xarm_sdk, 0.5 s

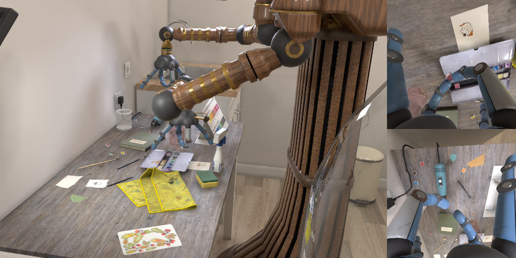R 561 -660 214, 0 0 -100, -55 84 0, 21, tips 0 -20 163, 144 0 160, 0 20 163, -146 0 157. L 440 -208 51, 1 6 -100, -39 92 5, 9, tips 0 15 163, 137 0 165, 0 -14 163, -137 0 164. Base. Camera 342 1567 749, 3 -95 -33, -100 -4 3
right.set_servo_cartesian([561.0, -660.2, 214.1, 179.8, -0.1, -146.8])
right.set_gripper_position(89)
right.move_thumb(0.0, -20.2, 162.6)
right.move_index(143.5, 0.0, 159.8)
right.move_middle(-0.1, 20.0, 162.8)
right.move_ring(-145.9, 0.0, 157.5)
left.set_servo_cartesian([440.0, -207.8, 50.8, 177.0, 1.7, -157.1])
left.set_gripper_position(40)
left.move_thumb(0.0, 14.7, 163.3)
left.move_index(136.9, 0.0, 164.7)
left.move_middle(0.3, -14.0, 163.3)
left.move_ring(-136.9, 0.0, 164.5)
base.move(0.0, 0.0, 0.0)

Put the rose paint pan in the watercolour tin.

right.set_servo_cartesian([560.8, -660.5, 214.1, 179.8, -0.1, -146.8])
right.move_thumb(0.0, -19.9, 161.9)
right.move_index(147.4, 0.0, 155.9)
right.move_middle(-0.1, 19.8, 162.4)
right.move_ring(-146.4, 0.0, 157.5)
left.set_servo_cartesian([504.2, -166.6, 43.4, 173.1, -0.8, -186.7])
left.set_gripper_position(0)
left.move_thumb(0.0, 12.8, 161.9)
left.move_index(137.6, 0.0, 164.3)
left.move_middle(0.2, -11.1, 161.2)
left.move_ring(-137.5, 0.0, 164.3)
base.move(0.0, 0.1, 0.0)
